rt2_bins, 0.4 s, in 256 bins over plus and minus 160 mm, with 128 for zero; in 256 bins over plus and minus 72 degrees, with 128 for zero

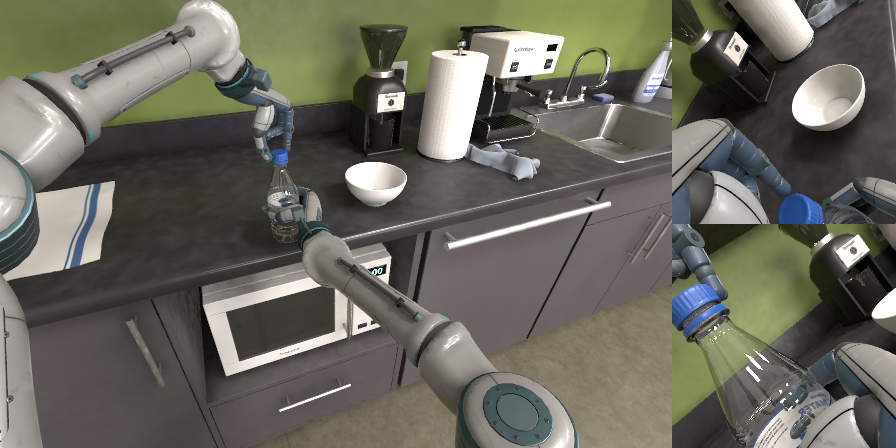R 669 366 79, 18 98 -13, 98 -16 15, 33, tips 15 18 121, 20 70 122, 4 63 122, -12 64 119, -27 73 108. L 660 345 197, -1 0 -100, -98 19 1, 19, tips 15 -20 122, 15 -74 123, 7 -36 87, -9 -31 78, -19 -32 71. Camera 132 31 456, 76 29 -58, 35 -94 0

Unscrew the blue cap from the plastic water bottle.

0 128 128 128 128 128 128 204 128 128 128 128 128 128 128 128 128 128 128 128 128 128 128 128 127 127 128 128 128 225 128 126 128 128 132 128 128 128 128 128 128 128 128 128 128
